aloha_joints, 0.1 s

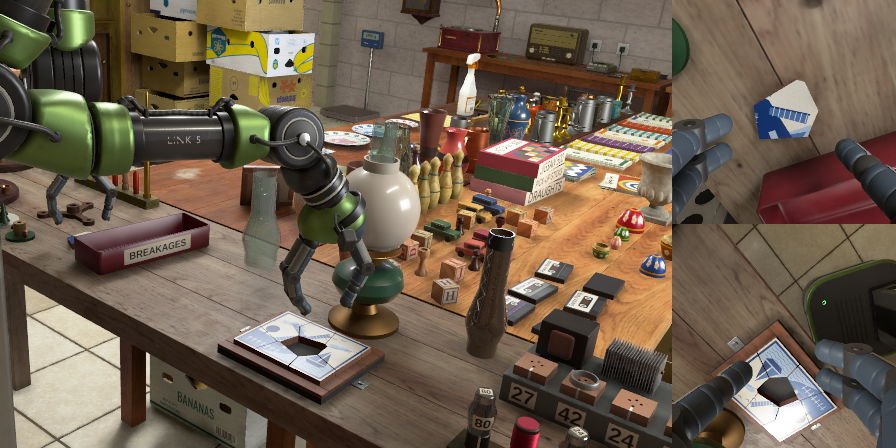R joints 1 -34 122 -10 -49 -165, 314 -240 953, 0 0 -100, -98 21 0, 45, tips 0 -32 145, 12 30 146, -12 30 147. L joints 86 -16 93 40 -85 76, 169 460 847, 0 0 -100, 98 -21 0, 74, tips 0 46 145, 12 -45 147, -12 -45 147. Torso joints 816. Base. Camera -172 -964 1380, 53 78 -34, 84 -53 9
[1.495, -0.285, 1.620, 0.694, -1.476, 1.319, 0.59, 0.000, 0.046, 0.145, 0.012, -0.045, 0.147, -0.012, -0.045, 0.147, 0.021, -0.585, 2.126, -0.167, -0.861, -2.882, 0.36, 0.000, -0.032, 0.145, 0.012, 0.030, 0.146, -0.012, 0.030, 0.147, 0.816, 0.000, 0.000, 0.000]

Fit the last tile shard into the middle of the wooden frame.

[1.496, -0.273, 1.579, 0.696, -1.454, 1.299, 0.59, 0.000, 0.047, 0.145, 0.012, -0.045, 0.147, -0.012, -0.046, 0.147, 0.021, -0.585, 2.127, -0.168, -0.861, -2.882, 0.36, 0.000, -0.032, 0.145, 0.012, 0.031, 0.146, -0.012, 0.031, 0.147, 0.816, 0.000, 0.000, 0.000]
